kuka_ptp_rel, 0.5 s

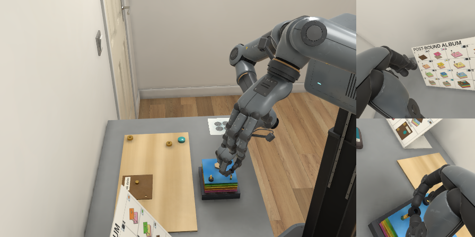R joints -3 58 -50 134 -5 -70 77, 397 -182 957, -1 1 -100, 99 -11 -1, 5, tips 17 30 107, 25 57 109, 6 45 63, -14 43 57. L joints 98 57 -64 86 -102 85 -129, 604 60 1367, 0 0 -100, -100 0 0, 96, tips 17 13 122, 29 -106 123, 6 -107 125, -18 -107 121. Torso joints 817. Base. Camera 1103 476 1858, -49 -66 -58, -79 61 -3

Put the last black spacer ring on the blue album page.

R: PTP_REL {A1 0.14, A2 -0.67, A3 -1.57, A4 -2.62, A5 -1.67, A6 1.94, A7 1.15}
R: GRIP(0.0)
L: PTP_REL {A1 -0.03, A2 0.02, A3 -0.01, A4 0.08, A5 -0.02, A6 -0.02, A7 0.06}
